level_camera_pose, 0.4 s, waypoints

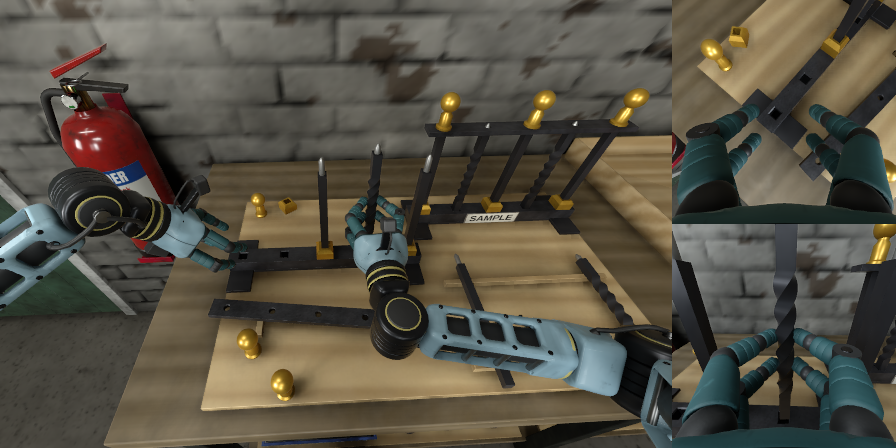R 62 380 397, -8 1 100, 100 -1 8, 11, tips 19 -12 130, 19 15 131, -19 14 131, -19 -13 130. L -202 427 356, 42 82 38, 68 0 -74, 51, tips 19 34 131, 19 -34 131, -19 -34 131, -19 34 131. Base. Head -3 46. Camera 548, 0 72 69, 100 0 0
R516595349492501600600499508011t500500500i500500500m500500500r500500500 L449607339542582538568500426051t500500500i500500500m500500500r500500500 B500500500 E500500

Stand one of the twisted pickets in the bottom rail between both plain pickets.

R515598349497501600600499503000t500523488i500463475m500462474r500534478 Lm500499500
